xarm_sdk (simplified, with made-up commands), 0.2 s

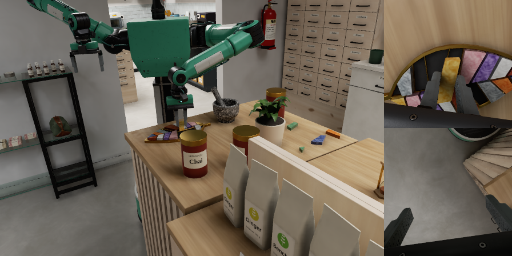R 393 -312 289, 0 0 -100, 0 100 0, 110. L 564 102 68, 0 0 -100, 7 -100 0, 23. Base. Camera 1763 156 581, -91 -1 -41, 2 100 -5
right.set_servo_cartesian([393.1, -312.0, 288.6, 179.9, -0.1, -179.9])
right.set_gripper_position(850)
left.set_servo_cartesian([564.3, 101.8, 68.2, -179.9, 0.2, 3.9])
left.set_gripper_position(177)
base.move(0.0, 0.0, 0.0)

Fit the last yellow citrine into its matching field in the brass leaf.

right.set_servo_cartesian([392.8, -312.2, 288.6, 179.9, -0.1, -180.0])
left.set_servo_cartesian([569.9, 93.9, 51.8, -180.0, -0.3, 4.5])
left.set_gripper_position(1)
